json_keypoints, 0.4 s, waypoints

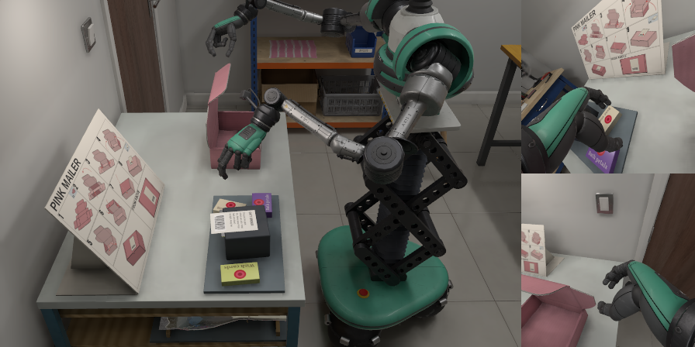R 609 -210 252, 9 61 -79, 100 -8 5, 33, tips 15 23 124, 24 71 125, 7 71 125, -10 40 66, -22 39 60. L 546 283 111, 14 2 -99, -72 -69 -12, 69, tips 15 -5 124, 24 -88 126, 6 -89 125, -10 -40 66, -21 -39 59. Base. Camera 480 1403 901, 0 -81 -58, -100 0 0
{"right": {"points": [598.2, -282.6, 346.3, 582.5, -207.9, 250.1, 635.2, -211.8, 252.9], "thumb": [14.7, 22.9, 124.5], "index": [23.9, 70.9, 125.2], "middle": [6.7, 71.0, 125.3], "ring": [-10.1, 40.1, 66.0], "little": [-21.7, 38.7, 59.7]}, "left": {"points": [528.7, 280.1, 230.2, 513.9, 252.1, 106.2, 578.0, 313.2, 116.8], "thumb": [15.0, -4.6, 124.5], "index": [23.7, -88.4, 125.7], "middle": [6.3, -89.1, 125.5], "ring": [-9.7, -39.9, 66.0], "little": [-21.5, -38.8, 59.3]}, "base": [0.0, 0.0, 0.000]}

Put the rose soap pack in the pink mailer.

{"right": {"points": [600.5, -292.0, 352.6, 594.7, -206.7, 264.3, 645.8, -221.6, 262.6], "thumb": [14.9, 23.3, 124.5], "index": [23.9, 71.0, 125.2], "middle": [6.7, 71.3, 125.3], "ring": [-10.2, 40.2, 65.4], "little": [-21.4, 38.7, 59.7]}, "left": {"points": [568.5, 337.5, 211.1, 553.9, 297.6, 90.3, 587.2, 380.3, 91.9], "thumb": [15.0, -4.0, 124.4], "index": [23.6, -88.6, 125.7], "middle": [6.3, -88.6, 125.5], "ring": [-9.8, -40.6, 65.6], "little": [-20.9, -38.7, 59.2]}, "base": [0.2, 0.0, 0.000]}
